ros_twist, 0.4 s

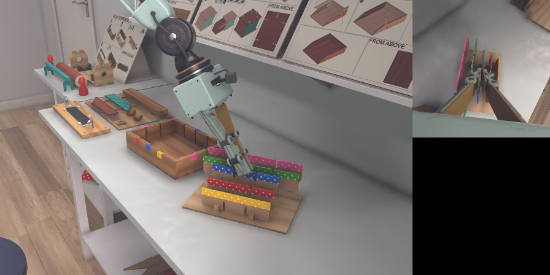R 686 -790 104, 27 -42 -87, -84 -54 0, 3. Camera 122 -1495 584, 50 76 -41, 84 -55 -1

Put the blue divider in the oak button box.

twist: {linear: {x: -0.005, y: 0.079, z: 0.166}, angular: {x: 0.00, y: 0.00, z: 0.26}}
gripper: {position: 0.000}
